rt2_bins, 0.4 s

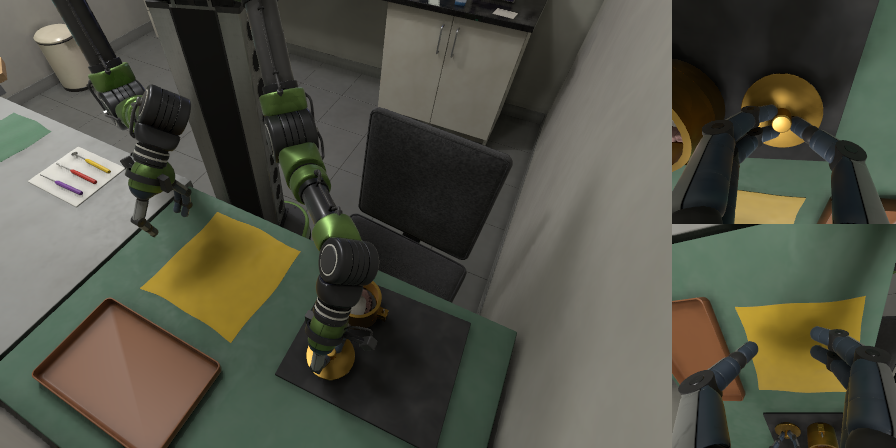R 448 83 138, 9 -4 -99, -93 36 -10, 58, tips 0 -38 145, 12 37 147, -12 37 147. L 641 463 35, 0 0 -100, 95 -32 0, 10, tips 0 14 143, 12 -15 146, -12 -11 144. Base. Camera 914 519 779, -62 -10 -78, -15 99 0

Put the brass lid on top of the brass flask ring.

0 128 128 128 128 128 128 138 128 128 128 128 128 128 128 128 128 128 128 140 128 128 128 255 128 131 131 128 126 130 128 125 130 128 128 128
